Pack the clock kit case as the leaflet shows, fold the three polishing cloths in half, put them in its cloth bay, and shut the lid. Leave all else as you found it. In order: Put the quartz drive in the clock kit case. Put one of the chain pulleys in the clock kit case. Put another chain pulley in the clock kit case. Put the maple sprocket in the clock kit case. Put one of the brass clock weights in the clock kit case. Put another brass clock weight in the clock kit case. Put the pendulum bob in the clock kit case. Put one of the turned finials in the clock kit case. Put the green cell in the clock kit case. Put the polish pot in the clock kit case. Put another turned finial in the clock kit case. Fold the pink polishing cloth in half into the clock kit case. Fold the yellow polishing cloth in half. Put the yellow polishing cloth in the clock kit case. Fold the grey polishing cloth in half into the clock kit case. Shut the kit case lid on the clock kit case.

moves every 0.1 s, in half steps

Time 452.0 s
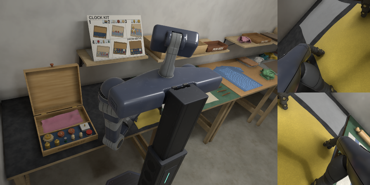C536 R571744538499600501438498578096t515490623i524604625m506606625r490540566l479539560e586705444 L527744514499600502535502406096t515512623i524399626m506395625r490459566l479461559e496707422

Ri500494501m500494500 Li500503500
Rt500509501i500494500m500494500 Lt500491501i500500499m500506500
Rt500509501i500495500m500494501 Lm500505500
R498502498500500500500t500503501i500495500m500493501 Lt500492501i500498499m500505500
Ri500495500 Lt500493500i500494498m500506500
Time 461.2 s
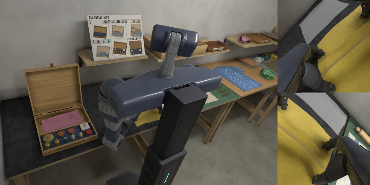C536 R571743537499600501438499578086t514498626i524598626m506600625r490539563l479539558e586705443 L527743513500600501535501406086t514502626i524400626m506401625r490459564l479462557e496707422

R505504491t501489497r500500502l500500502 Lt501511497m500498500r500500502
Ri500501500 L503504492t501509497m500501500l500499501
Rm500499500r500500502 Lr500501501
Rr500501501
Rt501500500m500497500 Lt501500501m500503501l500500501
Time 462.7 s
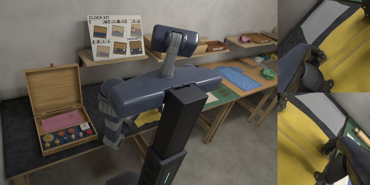C536 R571741537499600501438499578053t515513624i523581626m506582625r490540566l478540560e586705443 L527740514499600501535501406057t515489624i524417626m506418626r490460566l479461560e496707423

R497498504t500502500i500498500m500498500r499500500l500499500 L498498502t500488499i500505500m500504499r500500497l500500498
R497498504t500498500i501500500m500499500 L498500502t500499500i500501500m500502500r500500499l500500499
R498498502i500502500r500500501 L497500504i500501500m500501500r500500501l500500501
R498498502i500501500 L497500504m500499500r500500502l500500501
R498500502 L496500501
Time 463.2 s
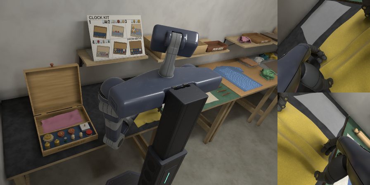C536 R570740538499600501438499578052t515514624i524581625m506581625r490540566l478539560e585706445 L527740515499600501535501406051t515486624i524419626m506420625r490460566l479461560e496707423

R498500502 L496500501
R496500501 L498502502
R498504500 L500506500
R500510498 L500508498
R500512498 L500510498
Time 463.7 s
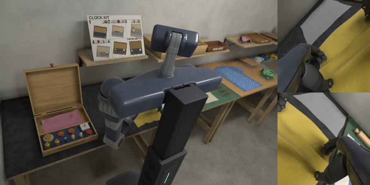C536 R570742539499600501438499578052t515514624i524580625m506581625r490540566l478539560e585706445 L526741516499600501535501406052t515486624i524419626m506420625r490460566l478461560e496707423

R498510498 L498510498
R498508498 L499510496
R500506498 L498508498
L500504498
Lt500501500
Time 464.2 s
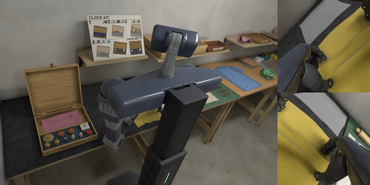C536 R570743539499600501438499578052t515513624i524580625m506581625r490540566l478539560e586706445 L526743516500600501535501406052t515486624i524419626m506420625r490460566l478461560e496707423

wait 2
Rt500505500i500495500m500495500 Lt500495500i500505500m500505500
hold
Ri500495500 Li500505500
Rt500505500i500495500m500496500 Lt500495500i500506500m500505500
Ri500495500m500496500 Li500506500
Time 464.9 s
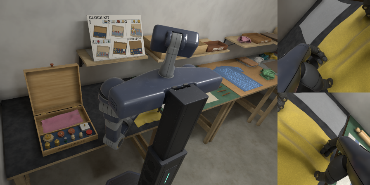C536 R570743539499600501438499578046t515514624i524575625m506576625r490540566l478539560e586706445 L526743515500600501535501406045t515485624i524424626m506425625r490460566l478461560e496707423

Rt500501500i500495500m500496500 Lt500499500i500506499m500504500
Ri500495500m500496500 Li500507499m500505500
Ri500495500m500496500 Li500506500
Ri500495500m500496500 Li500504500m500505500
Rt500501500i500495500m500496500 Lt500499500i500504500m500505500
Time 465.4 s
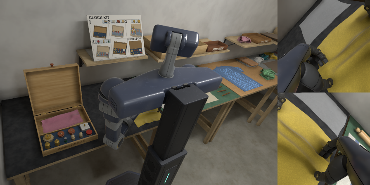C536 R570743539499600501438499578039t515514624i524567625m506569625r490540566l478539560e585706445 L526743515500600501535501406039t515486624i524433626m506431625r490460566l478461560e496707423

Ri500495500m500496500 Li500506500m500505500
Ri500494500m500496500 Lm500505500
Ri500494499m500496500 Li500505500m500505500
R501506496i500493499m500496500 Li500506500m500505500
Ri500493499m500496500 Li500507500m500505500
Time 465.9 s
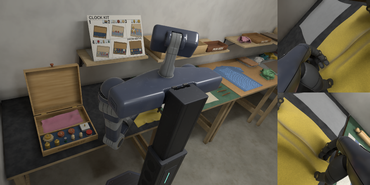C536 R570743539499600501438499578033t515513624i524560625m506563625r490540566l478539560e586706445 L526743516500600501535501406033t515486625i524439626m506438625r490460566l478461560e496707423

Rm500496500 Li499507499m500505500
Ri500496500m500496500 Li499503499m500505500
Ri500496500m500496500 Lm500505500
Ri499495500m500496500 Lm500505500
Ri499494500m500496500 Lm500506500
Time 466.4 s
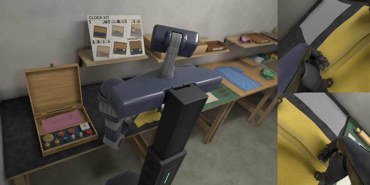C536 R570743539499600501438499578028t515513624i524555626m506557625r490540566l478539560e586706445 L526743516500600502535502406027t515485624i524442626m506444626r490460566l478461560e496707423

Ri499494499m500496500 Lt500494500i500502500m500502499
Ri500493498m500496500 Lt501487498i499505498m500505497r500500498l500500499
Ri500498499m500496500 L501506494t501480497i499509497m499508496r500500497l501500497
Rm500496500 Lt502479496i499509497m499509496
Rm500495500 Lr500500497l501499497
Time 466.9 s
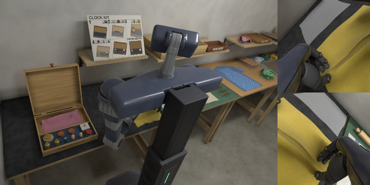C536 R570743539499600501438499578021t515514624i524550625m506551625r490540566l478539560e586706445 L526743515500600501535501406006t515471623i523449623m505452623r490460564l479461557e496707423

Rt500505500m500497500 Lt501488497i499506499m500506498r500500497l501499497
Rt500512499i499497499m500498498r500500499l501500499
Rt501520498i498493498m499495497r500500497l501501497 Lt500489497i498507498m500507498r500500497l500500498
Rt501525496i497491497m499493496 Lt500487497i498508498m499508497l500500498
Rm499494497r500500497 Lr500499497l500500498
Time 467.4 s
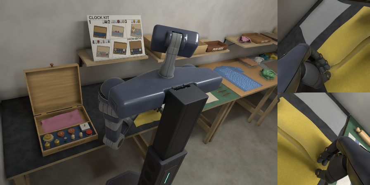C536 R570743539499600501438499578007t515523624i522545624m506546623r490540564l479540557e586706445 L526743516500600502535502406001t516468623i523452624m506454624r490460560l479460554e496707423

Rt501518496i498494498m499494498r500500497l500500498 Lt500486497i498508498m499508497l500499498
Rt501512497i499496498m500496499l500500498 Lt500485496i498508497r500499498
Rt501510497r500500497l500500498 Lr500499498l500499499
Rt501511497r500500497l501501498 Lt500484495l500499499
Rt502512497l501501498 Lr499499499
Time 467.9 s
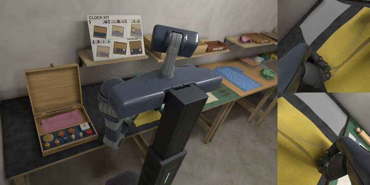C536 R570744539499600501438499578000t515532623i521541622m506541622r490540560l479540554e586706445 L526743516500600502535502406000t517469624i522454624m503456624r490459557l478459551e496707423

Rr500501497l500501498 Li498507497r499498499
Rt502513497l500500498
Rl500501498
Rr499501499l500501499
Rt501510497i501501500m500501500 Lt500487496i499504498m502503498
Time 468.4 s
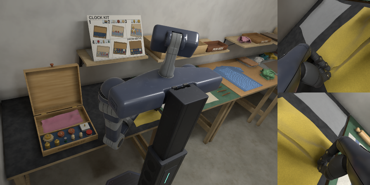C536 R570744539499600501438499578000t515533623i521541622m506541622r490542557l479542551e586706445 L526743516500600502535502406000t517469624i522454624m503456624r490457556l478458551e496707423

R500502502t501496501i505520506m501517505r500500503l501499503 L496504497t499502500i503486504m503489502r500500503l500500502
R498502502t500478502i505537506m502538506r500499504l500499503 Lt498520501i504465503m501468503r500502507l501503505
R498502502t500471501i502545503m501545503r500499508l500498505 L496502499t498528500i502460502m502456501r500502506l501502507
Rt500469500i502542499m499540500l500499503 Lt498529500i500465499m501462499l501502506
R495508503t500483499i498536495m497531497 L497504504t500514499i497472495m501472496r500500502
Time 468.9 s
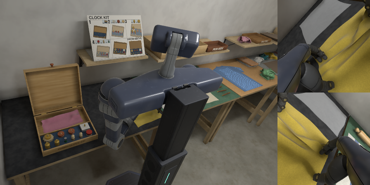C536 R570743539499600501438498578065t515504625i524580627m507587625r490540564l478540556e586706445 L526743515499600501535502406066t515495625i524415626m506413625r490459562l479461558e496707423

R495506505t500495500i497529492m497519496r500500502l500500502 L497502506i498487497m501483497r500500502
R497504504t500501500i497520493m498513497 Li499495499m500494499r500500502l500500501
R500502502t499504500i500506498m501500500l500500502 L498500500i501502501m500504501r500500502
Rt499507501i502488504m501494503 Li501504501m500507502
Rt499514501i502481506m501489503r500500498l501500499 L500500500i501503501m500506502
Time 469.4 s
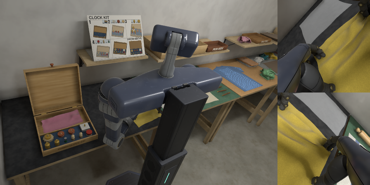C536 R569743540499600501438499578082t516500624i523595623m506598624r490540566l478540559e585706446 L525743516499600501535501406076t515498624i524409625m506406624r490459565l478461559e496707424

R498502500t500521501i501480504m501488502r500500497l501500498 Lt499498501m500505502r500501501
Rt500519500 Lm500505501
Rt500514500i500492500m500494500r500500497l501500498 L500502498
Rt500510499m500497499r500500497l501500498 Lm500505500
Rt500507499l500500498 Lt500498500i500502500m500502500
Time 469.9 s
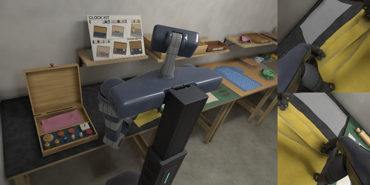C536 R570743540500600500438499578058t515509625i524579625m506586625r490540561l479540555e585706446 L526743517499600502535502406072t515497625i524410625m506410626r490460566l479461559e496707424

R498504502t500506499m500499500r500500497l500500498 Lt500492500i500505500m500504499r500499498l500500498
Rt500505500i500499500r500501498l500501498 Lt501486500i499508500m500505499r500500497l501500497
Ri500498500m500499501l500501499 Lt501488500
Rr500501501l500500501 Li500505500m500504500r500500497l501499497
Ri500499500 Li500503500m500503500r500500497
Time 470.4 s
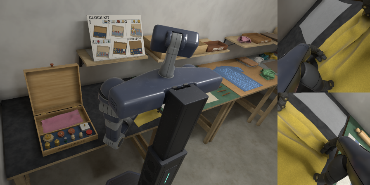C536 R569743540499600501438499578057t515509625i524577625m506584625r490541560l479540554e585706446 L526743516499600501535501406058t515490625i523418625m506416625r490460562l479460556e496707424

Rt500504500r500500502l500499502 Lt500494499m500503500l501499498
Rr500500502l500500502 Lt500496499r500500497l500500498
R500500500t500504500i500501500m500501500r500500502 L498498502i500501500r500499498l500499499
R500492500r500500502l501500502 L498490500t500498500i500502500m500502500r500499500
R498482500t500503500 L500482500r500499502l500500502
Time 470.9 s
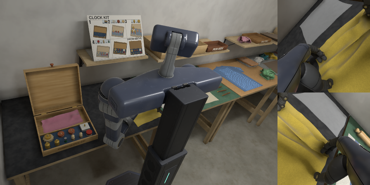C536 R569742540499600501438499578055t515512625i524578625m506585625r490541563l479540557e585706446 L525742517499600501535501406052t515486624i523421625m506418625r490459560l479459554e496707424

R498474500t500499500i500506500m500499500r500500502l500500502 L500480500t500507500i500493500m500495500r500500504l500501504
R498478500t500491500i500512500m500506500r500500502l500500502 L500486500t500510500i500489500m500491500r500500504
R500488498 L500492500l500500503
Ri500507500m500505500r500500502 Lr500500502l500500502
Rr500499501l500499501 Lt500502500r500500502
hold
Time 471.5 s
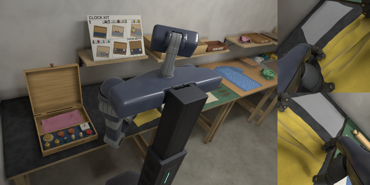C536 R569739541499600501438499578072t515503625i524590625m506590625r490541566l479540559e585706447 L525740517499600501535501406071t515496624i523410625m506410625r490459565l478460559e497707425

R498498500500498500500t500507500i500493500m500493500 L500498500500502500500t500491500i500507500m500507500r500501501l501501501
R495496503500492500500t500511500i500489500m500488500 L500498502500506500500t500487500i500512500m500512500
R495494505502490500500t500511500i500489500m500488500 L500498502500506500500t500487500i500512500m500512500
R495494505500494500500t500499500i500500499m500499500 L500498502t500498500i500501500m500501500
R495496505t500505500i500498500m500498500l500500499 L499498504t500493500i500503500m500502500r500500498l500500499
